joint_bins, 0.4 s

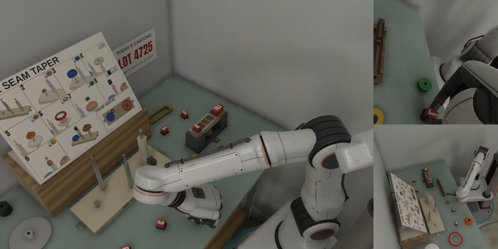R joints -56 6 104 -55 134 121, 289 267 40, 0 1 -100, -40 -92 -1, 3, tips 21 49 176, 23 83 178, 9 62 98, -14 57 87, -30 57 78. Torso joints 252. Camera -52 585 920, 55 -44 -71, -63 -78 -1

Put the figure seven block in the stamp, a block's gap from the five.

145 116 116 76 166 60 0 128 128 128 128 128 128 128 128 124 127 129 125 127 129 124 128
